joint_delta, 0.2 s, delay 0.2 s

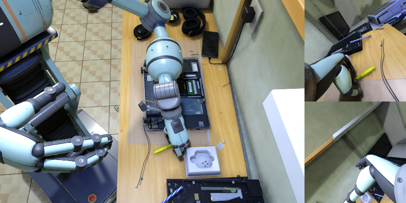R joints 64 36 -30 126 -118 72 -74, 505 -36 497, 7 94 -32, 99 -10 -8, 96, tips 15 -12 123, 21 106 124, 4 106 125, -13 107 122. L joints 34 48 -55 105 37 -55 30, 533 204 5, 0 0 -100, -92 39 0, 12, tips 17 -28 106, 17 -66 108, 6 -44 74, -10 -40 66. Torso joints 488. Camera 707 -103 814, -36 41 -84, 74 67 1

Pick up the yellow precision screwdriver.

L497498499495497504499501t500500500i499500500m500500501r500500500
